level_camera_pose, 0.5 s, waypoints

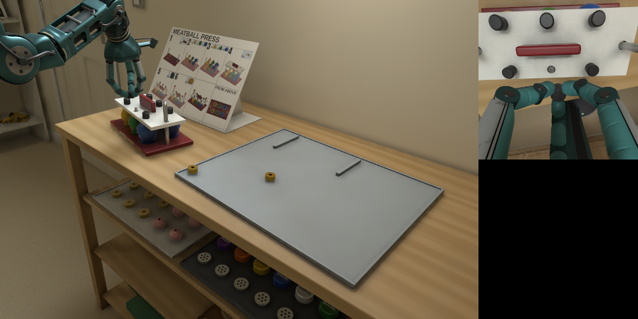R -296 317 990, 7 100 4, 9 4 -100, 13, tips 0 -14 151, 12 7 152, -14 8 151. Base. Camera 468, 2 47 88, 100 -3 0
R426579498507600504509504400013t500500500i500500500m500500500 B500500500

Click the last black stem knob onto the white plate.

R426581499507600505510505401017t500524485i468485475m532485476
